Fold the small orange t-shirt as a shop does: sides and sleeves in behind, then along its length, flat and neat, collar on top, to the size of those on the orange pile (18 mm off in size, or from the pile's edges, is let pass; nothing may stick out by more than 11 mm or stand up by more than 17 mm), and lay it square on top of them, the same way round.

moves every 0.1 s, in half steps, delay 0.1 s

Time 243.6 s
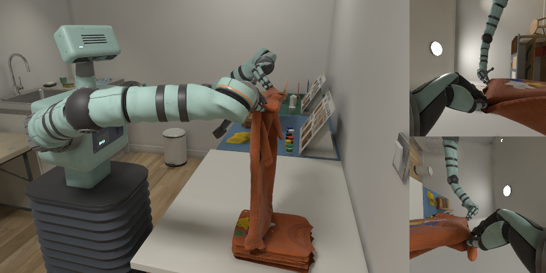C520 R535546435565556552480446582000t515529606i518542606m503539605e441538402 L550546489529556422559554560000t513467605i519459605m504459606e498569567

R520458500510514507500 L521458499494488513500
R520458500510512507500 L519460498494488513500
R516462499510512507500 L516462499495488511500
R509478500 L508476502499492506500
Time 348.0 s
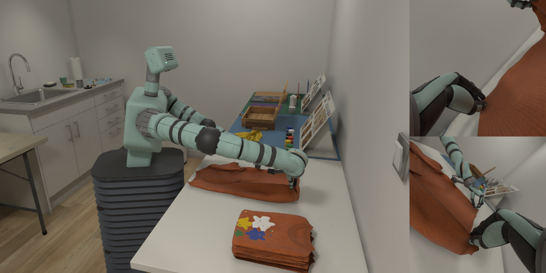C520 R580649513506598517536482592000t513533605i518541605m502539606e502589485 L599666571557577470432564535001t513467604i517453606m503453605e500629634

hold
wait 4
R498498499503500499500
R495500496505500498500
R493500492508500497500
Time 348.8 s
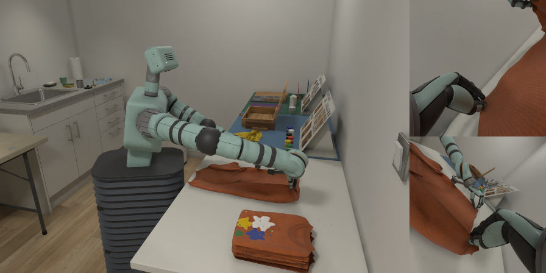C520 R580649513507598518535481592000t513533605i518541605m502539606e502589485 L599666571557577470432564535001t513467604i517453606m503453605e500629633

R493500490509500495500
R493500490509500495500
R493502492508500497500
R493502492508500497500
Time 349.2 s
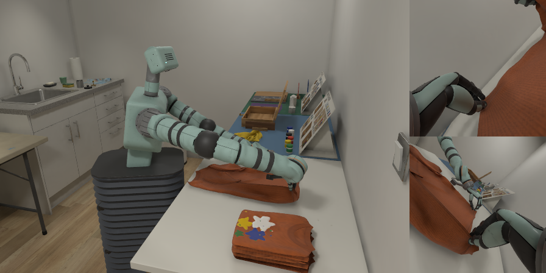C520 R579649510509597524535474590000t513533605i518541605m502538606e500591483 L599666571557577470432564535001t513467604i517453606m503453605e500629634

R493502490508500497500
R493500490511500496500
R493500492511500496500
R493500492508500497500
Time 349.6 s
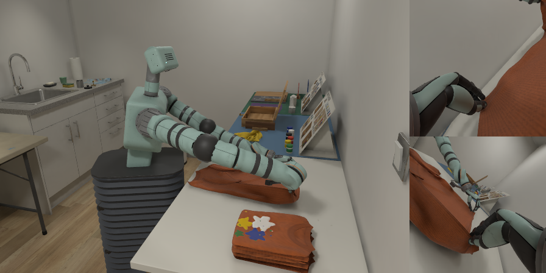C520 R578650508512594531534466588000t513533605i518541605m502538606e499594482 L599666571557577470432564535001t513467604i517453606m503453605e500629634

R493502490508500497500
R493500490509500495500
R493500490509502495500
R493500492508500497500
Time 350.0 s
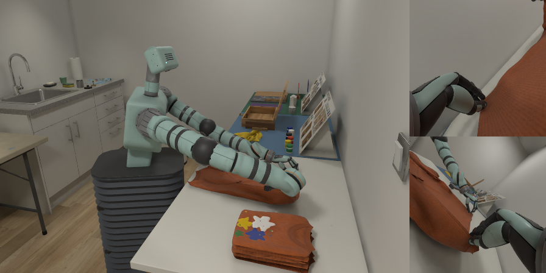C520 R577651506515592537533460585000t512533605i518541605m502538606e498597482 L599666571557577470432564535001t513467604i517453606m503453605e500629634

R493502492508500497500
R493502492509500495500
R495500496506500496500
hold
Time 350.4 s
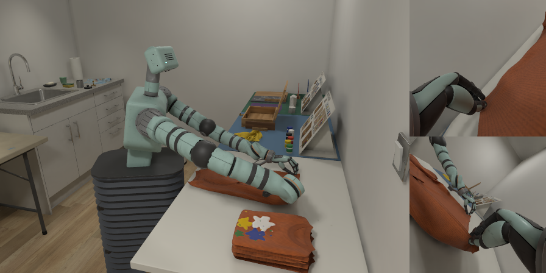C520 R576652504517589543532454583000t512533605i518541605m502538605e498599481 L599666571557577470432564535001t513467604i517453606m503453605e500629634

R498496504
hold
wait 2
R501496512489500504500
R507494523480500510500
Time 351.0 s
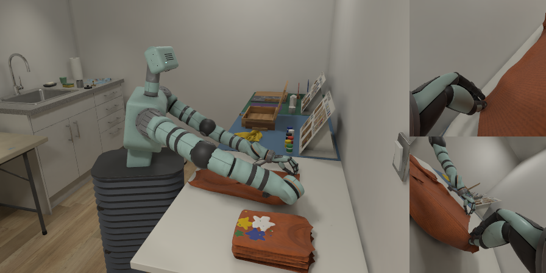C520 R576652504517588543532453582000t512533605i518541605m502538605e498600481 L599666571557577470432564535001t513467604i517453606m503453605e500629634

R509494528474500512500
R509496528473500511500
R511496529473500511500
R512496530473500511500
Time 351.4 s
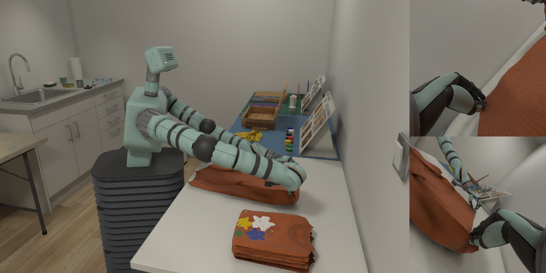C520 R578652508511595529534469589000t512533605i518541605m502538606e500594483 L599666571557577470432564535002t513467604i517453606m503453605e500629634

R513500533471500511500
R514506535471500511500
R515510534470500512500
R513512533470500512500
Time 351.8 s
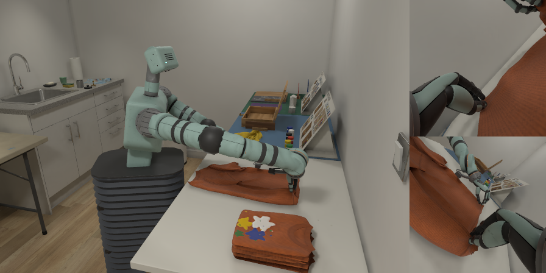C520 R581653515502600505536494593000t513534605i518541605m502539606e505589488 L599666571557577470432564535001t513467604i517453606m503453605e500629634

R513512533471500511500
R512514530473500510500
R511516527476500509500
R510520525476500509500
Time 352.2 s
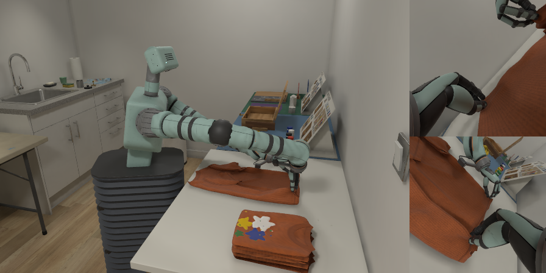C520 R584657520493598484536518592000t512534605i518541605m502539606e512587498 L599666571557577470432564535001t513467604i517453606m503453605e500629633

R510520522479500508500
R509520519481500507500
R507520514484500506500
R503520512487500505500
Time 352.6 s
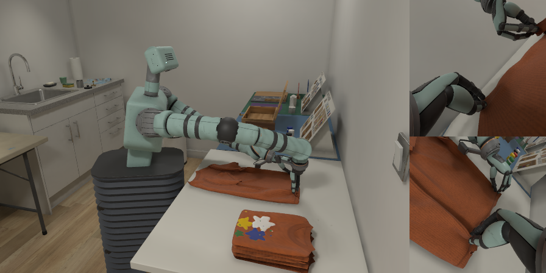C520 R586662524487594468534534588000t512534605i518541605m502539606e518589509 L599666571557577470432564535001t513467604i517453606m503453605e500629633

R501512507
R498502504497500501500
hold
hold
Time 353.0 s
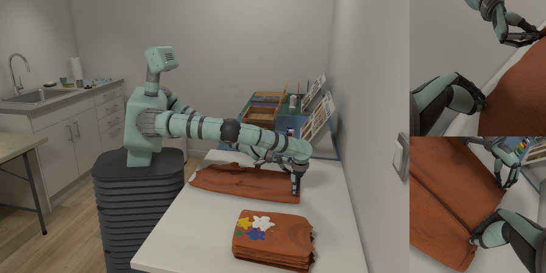C520 R587665526485591463533541585000t512534605i518541605m502539606e520592514 L599666571557577470432564535001t513467604i517453606m503453605e500629633

hold
Rt504531484
Rt503522489i498487493m501496496
Rt501505497i499503500m500508500
Rt500492499i499508499m501513500 Lt498512502
Rt500489500i499512500m501512500
